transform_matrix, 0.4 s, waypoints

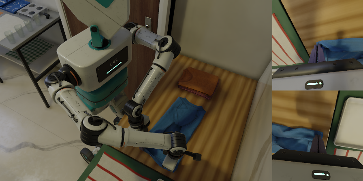R 581 -107 32, -2 9 -100, 17 -98 -9, 3. L 422 -121 20, 25 -5 -97, -7 99 -7, 4. Base. Camera 706 -500 1013, -42 49 -77, 77 64 -1
right matrix: 0.986 0.169 -0.019 0.581 0.170 -0.981 0.092 -0.107 -0.003 -0.093 -0.996 0.032; gripper: 0.003
left matrix: -0.965 -0.070 0.252 0.422 -0.086 0.995 -0.052 -0.121 -0.248 -0.072 -0.966 0.020; gripper: 0.004
base: 0.000 0.000 0.000

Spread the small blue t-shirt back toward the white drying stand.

right matrix: 0.988 0.142 -0.054 0.566 0.148 -0.981 0.127 -0.110 -0.035 -0.133 -0.990 0.046; gripper: 0.004
left matrix: -0.965 -0.071 0.251 0.422 -0.087 0.995 -0.052 -0.121 -0.246 -0.072 -0.967 0.018; gripper: 0.005
